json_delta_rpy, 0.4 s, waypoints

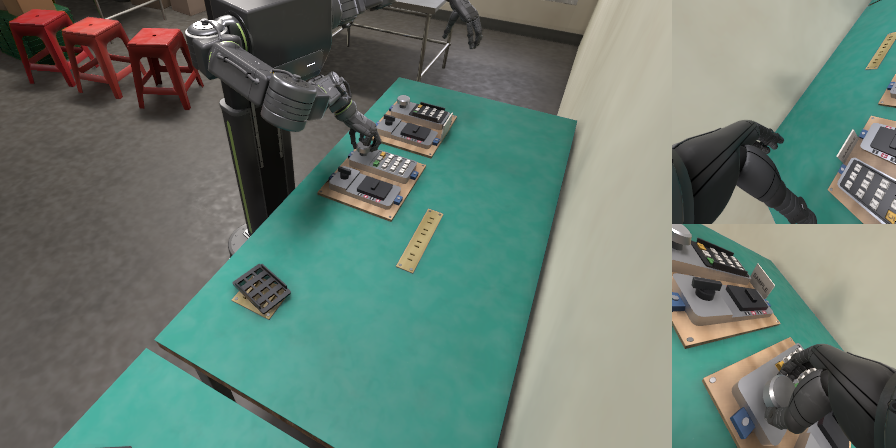R 314 83 59, 1 -1 -100, 80 60 1, 35, tips 12 16 104, 20 63 105, 5 64 105, -9 36 47, -18 36 43. L 327 465 264, 0 0 -100, -100 0 0, 81, tips 13 10 103, 18 -89 104, 3 -90 105, -11 -90 102, -24 -88 86. Base. Camera 985 -664 763, -51 48 -72, 69 73 0

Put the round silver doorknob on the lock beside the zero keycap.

{"right": {"position": {"x": 0.5, "y": -0.5, "z": -10.5}, "rotation": {"roll": -0.2, "pitch": 0.3, "yaw": 0.0}, "grip": 0.24, "thumb": {"thumb_x": 2.7, "thumb_y": 29.6, "thumb_z": -9.6}, "index": {"index_x": -1.6, "index_y": -15.4, "index_z": -3.6}, "middle": {"middle_x": -0.2, "middle_y": -13.8, "middle_z": -3.6}, "ring": {"ring_x": -0.1, "ring_y": 0.2, "ring_z": -0.1}, "little": {"little_x": 0.4, "little_y": -0.4, "little_z": -0.1}}, "left": {"position": {"x": 1.0, "y": -0.4, "z": 0.0}, "rotation": {"roll": 0.1, "pitch": 0.0, "yaw": 0.0}}, "base": {"forward": -0.7, "left": 0.3, "turn_left": 0.0}}
